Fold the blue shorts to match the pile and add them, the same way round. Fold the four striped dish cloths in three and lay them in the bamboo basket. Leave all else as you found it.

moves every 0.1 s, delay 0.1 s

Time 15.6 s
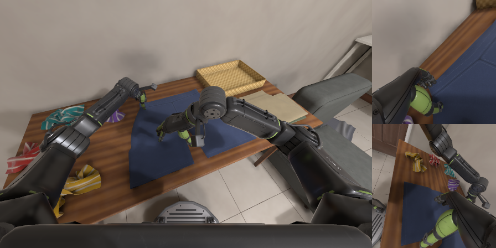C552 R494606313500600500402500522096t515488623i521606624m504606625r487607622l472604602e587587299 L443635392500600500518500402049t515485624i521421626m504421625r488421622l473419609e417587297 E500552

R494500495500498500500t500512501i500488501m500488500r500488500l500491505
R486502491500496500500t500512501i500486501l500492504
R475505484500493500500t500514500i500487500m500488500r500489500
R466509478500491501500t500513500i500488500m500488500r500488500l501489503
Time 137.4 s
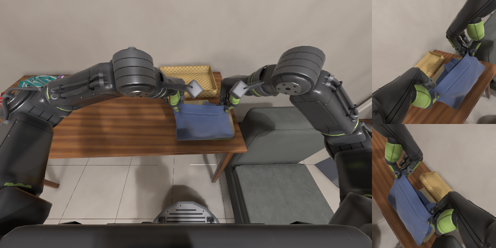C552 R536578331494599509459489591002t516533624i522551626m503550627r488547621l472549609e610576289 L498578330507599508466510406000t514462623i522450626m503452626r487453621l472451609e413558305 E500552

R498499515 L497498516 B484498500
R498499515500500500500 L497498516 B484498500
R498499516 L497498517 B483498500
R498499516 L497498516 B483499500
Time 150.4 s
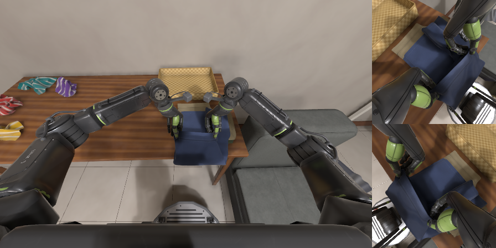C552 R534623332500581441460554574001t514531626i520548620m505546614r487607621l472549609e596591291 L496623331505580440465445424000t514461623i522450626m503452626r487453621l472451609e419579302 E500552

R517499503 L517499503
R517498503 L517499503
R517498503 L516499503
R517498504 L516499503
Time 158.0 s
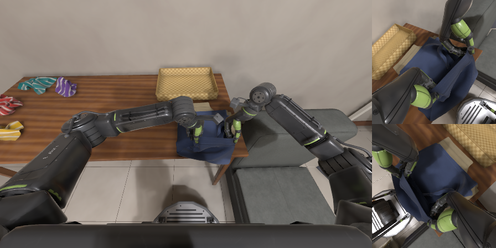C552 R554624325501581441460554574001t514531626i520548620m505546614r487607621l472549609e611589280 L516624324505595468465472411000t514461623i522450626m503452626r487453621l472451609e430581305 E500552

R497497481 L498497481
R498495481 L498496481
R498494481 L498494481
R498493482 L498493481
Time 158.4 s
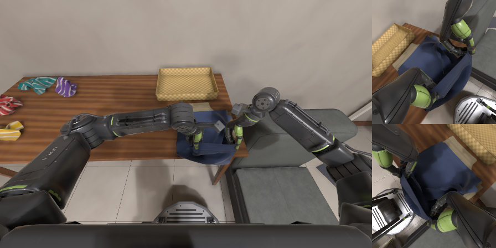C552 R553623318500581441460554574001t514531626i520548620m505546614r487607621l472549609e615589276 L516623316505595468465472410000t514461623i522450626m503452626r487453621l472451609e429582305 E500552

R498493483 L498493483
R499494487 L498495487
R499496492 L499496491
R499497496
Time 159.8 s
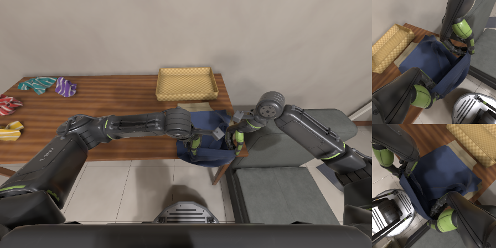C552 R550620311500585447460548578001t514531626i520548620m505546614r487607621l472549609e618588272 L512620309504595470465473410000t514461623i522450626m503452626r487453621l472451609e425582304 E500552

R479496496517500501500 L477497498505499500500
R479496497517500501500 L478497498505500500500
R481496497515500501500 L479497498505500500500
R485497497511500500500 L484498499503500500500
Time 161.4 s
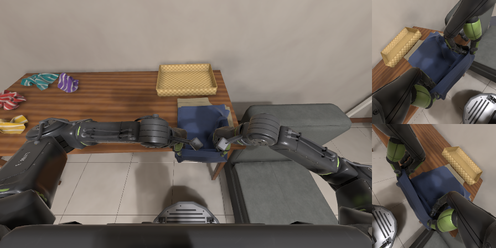C552 R537619309499598481459517590001t514531626i520548620m505546614r487607621l472549609e615592273 L499619308503598481466483407000t514461623i522450626m503451626r487453621l472451609e412580300 E500552

B458499500
B473499500
B489499500
R500501506
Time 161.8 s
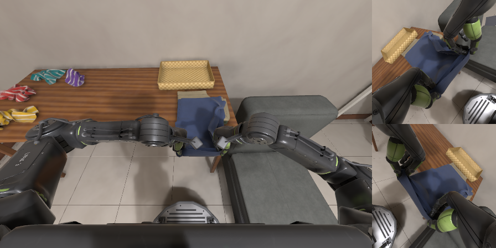C552 R537618312499598482459516590001t514531626i520548620m505546614r487607621l472549609e615593275 L499618310503598482466484407000t514461623i522450626m503451626r487453621l472451609e412580302 E500552

hold
hold
hold
hold
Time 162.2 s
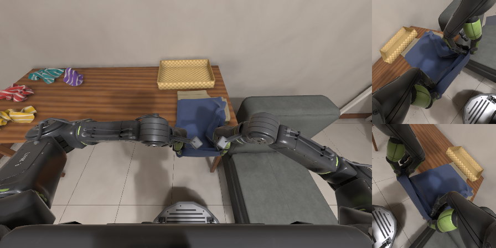C552 R537619311499598481459517590001t514531626i520548620m505546614r487607621l472549609e615593271 L499619309503598481466483407000t514461623i522450626m503451626r487453621l472451609e412580298 E500552

hold
hold
L500499500
hold
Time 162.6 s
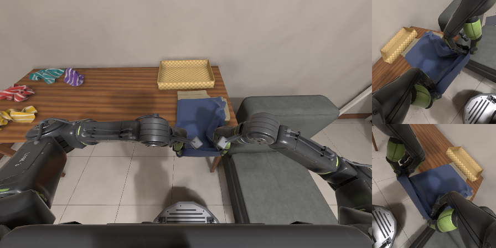C552 R537619311499598482459517590001t514531626i520548620m505546614r487607621l472549609e615593272 L499619309503598481466483407000t514461623i522450626m503451626r487453621l472451609e412580299 E500552

L499499499
hold
R498497501 L498498501
R496496505498500500500 L496496505
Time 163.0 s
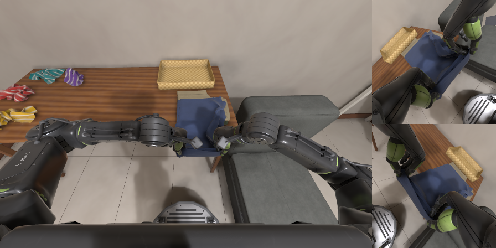C552 R537619311499598482459517590001t514531626i520548620m505546614r487607621l472549609e615593272 L499619309503598481466483407000t514461623i522450626m503451626r487453621l472451609e413580299 E500552

R494495511496500500500 L493494511
R491493516495500500500 L491493516
R489493519494500500500 L489493519499500500500
R489493520494500499500 L490493520
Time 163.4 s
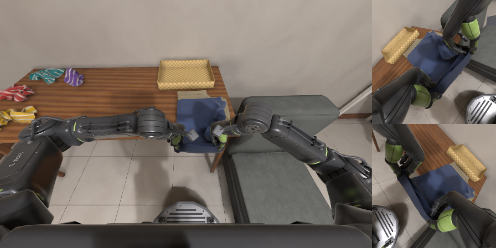C552 R534616316499597476459522589001t514531626i520548620m505546614r487607621l472549609e611593277 L496617315503598481466483408000t514461623i522450626m503451626r487453621l472451609e410578299 E500552

R490494521494500500500 L490494520
R492495521494500500500 L492494520500500499500
R493496521494500500500 L493495520
R494496521494500500500 L494496521499500500500
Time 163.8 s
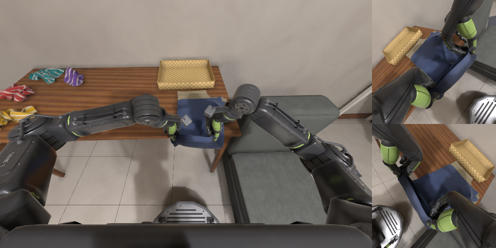C552 R530614325499594466460531586001t514531626i520548619m505546614r487607621l472549609e603592286 L492614324504598480466482408000t514461623i522450626m503451626r487453621l472451609e407575297 E500552

R495497521494500500500 L495497521
R496498521493500500500 L497497520
R498499521494500500500 L498498520500500499500
R499499520494500500500 L499498520
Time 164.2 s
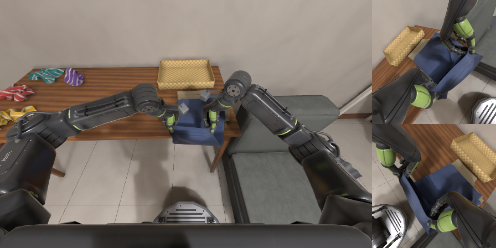C552 R528614334500590456459540582001t514530626i520548619m505546614r487607621l472549609e596590292 L491614333503598478466481408000t514461623i522450626m503451626r487453621l472451609e407574298 E500552

R500500521494500499500 L500499521499500500500e507495506
R501501524495500499500 L501500523499500500500e509495507
R502503525496500500500 L502502525499500500500e511498507
R503504525496500500500 L502504525498499500500e512500507
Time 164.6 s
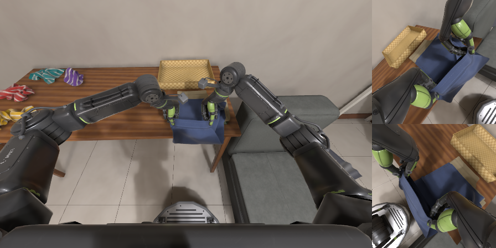C552 R529614344500586448460547578001t514530626i520547619m505545614r487607621l472549609e590586298 L491614343504597476465479409000t514461623i522450626m503451626r487453621l472451609e410572300 E500552

R502505524496500500500 L502504523
R502506521496500500500 L502505521499500500500
R502508515496500500500 L502508515499500500500
R503511509 L503511509
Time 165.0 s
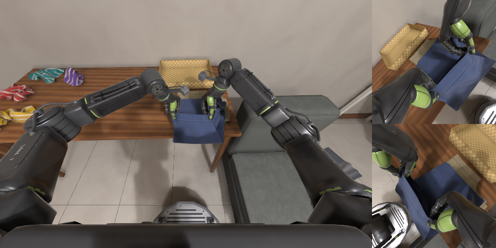C552 R529617354500582442459553575001t514530626i520547619m505545614r487607621l472549609e583582303 L492617353504596473466476409000t514461623i522450626m503451626r487453621l472451609e415572303 E500552

R507513504499500499500 L506513504500500500500
R512513501 L512513501
R517509501 L516509501
R520504501 L519503502
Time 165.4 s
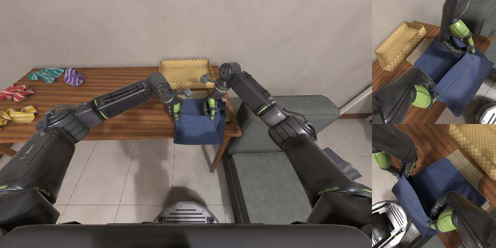C552 R533623356501580440460555573001t514530626i520547619m505545613r487607621l472549609e581583303 L496623355504596473466476409000t514461623i522450626m503451626r487453621l472451609e420575304 E500552

R522500502 L522500502
R524499502 L523499501
R524499502 L524499501
R524499501 L523499502
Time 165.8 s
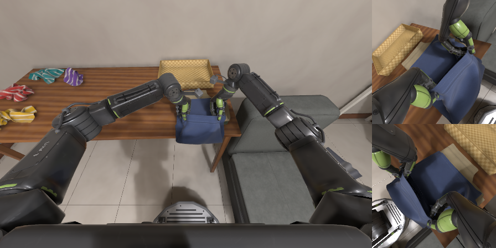C552 R543623357501581441460555574001t514530626i520547619m505545614r487607621l472549609e586583302 L505623356504596473466476409000t514461623i522450626m503451626r487453621l472451609e427576306 E500552

R523499501 L523500501
R522499502 L522500501e521497505
R522500502500500500500 L522500501e521497504
R522500502 L521500502e521498503
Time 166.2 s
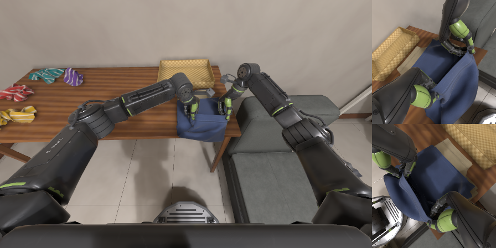C552 R553624359501580441460555574001t514530626i520547619m505545614r487607621l472549609e590582300 L515624357504596473466476409000t514461623i522450626m503451626r487453621l472451609e437575309 E500552

R521500501 L520500501
R519499501 L519500501
R515499501 L515500501
R510499500 L510499500
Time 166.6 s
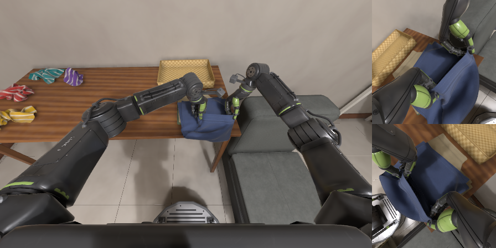C552 R562624360501580441460555574001t514530626i520547619m505545614r488607621l472549609e593581299 L524624358504596473466476409000t514461623i522450626m503451626r487453621l472451609e446574310 E500552

R504499499 L504499500
hold
hold
hold
hold
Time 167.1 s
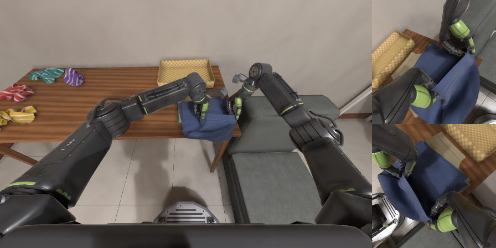C552 R563624360501580441460555574001t514530626i520547619m505545614r488607621l472549609e594580299 L526624358504596473466476409000t514461623i522450626m503451626r487453621l472451609e449574310 E500552

R498496498501500500500 L497496497
R495492496503500500500 L494493496499500499500
R490487493506500500500 L489488494498500499500
R487483491508500500500 L484485492497500500500
R485482488509500500500e515501489 L483483490497500500500
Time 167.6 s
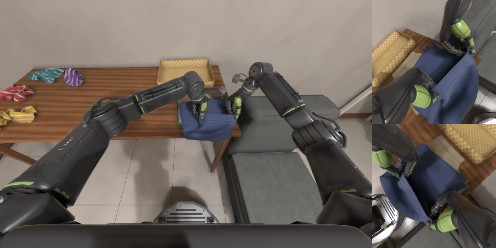C552 R561622358501583445460551576001t514530626i520547619m505545614r487607621l472549609e596581297 L523622357504596472466475410000t514461623i522450626m503451626r487453621l472451609e446574310 E500552

R486483487510500501500 L483484489497500500500
R487485486510500501500 L485486488497500500500
R487488486509501500500 L486489487497500499500
R488491485508501500500 L487492486
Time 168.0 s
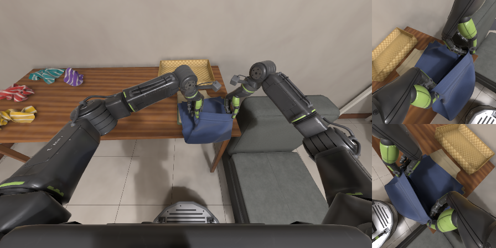C552 R556616354500590457459539583001t514530626i520547619m505545614r487607621l472549609e603583292 L517616353505595468466471411000t514461623i522450626m503451626r487453621l472451609e439572310 E500552

R490495484507500501500 L488496485499500500500
R491498483505500501500 L489498484
R491499483503500500500 L490499483501500500500
R491499483502500500500 L489499482503500500500
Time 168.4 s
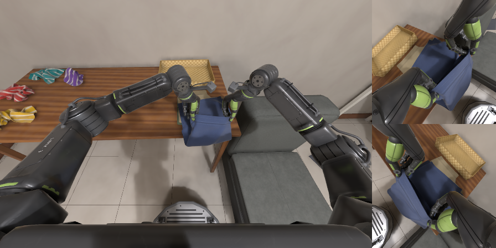C552 R551614348499594467460530587001t514530626i520548619m505546614r487607621l472549609e607585287 L513614346505594466466470411000t514461623i522450626m503451626r487453621l472451609e432573309 E500552

R491499482502500500500 L489499481503500500500e485500496
R491499481502500500500 L490499481502500500500e485499496
R491499480503500500500 L490499480502500500500
R492499479503500500500 L490499479502500500500
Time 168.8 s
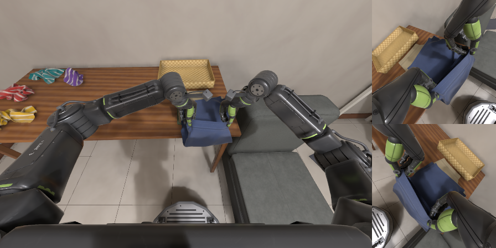C552 R547614341499596471460527588001t514530626i520548619m505546614r487607621l472549609e609586284 L509614339505595470466474410000t514461623i522450626m503451626r487453621l472451609e425573307 E500552

R492499478502500500500 L491498478503500501500
R492498478502500500500 L491498478503500501500
R493499477502500499500 L492499477502500500500
R493499476502500500500 L492500476502500500500
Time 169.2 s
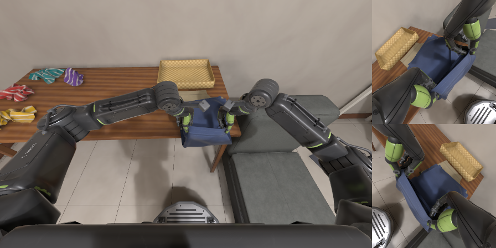C552 R544613332499597475460523589001t514530626i520548619m505546614r487607621l472549609e612588280 L505614330505597475466478409000t514461623i522450626m503451626r487453621l472451609e420574304 E500552

R493499475503500500500 L492499475502500500500
R494499474503500500500 L493499474502500500500
R495499473502500500500 L494499474502500500500
R496499473502500500500 L495499474502500500500
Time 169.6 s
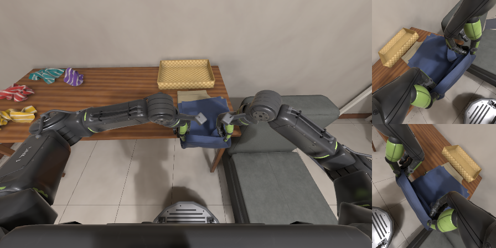C552 R541613322499598479460519590001t514530626i520548619m505546614r487607621l472549609e614589276 L502614320505597478466481408000t514461623i522450626m503451626r487453621l472451609e416576302 E500552

R497499475502500500500 L495498475502500501500
R497499481 L496499480502500501500
R498499487501500499500 L498499487
L499499494
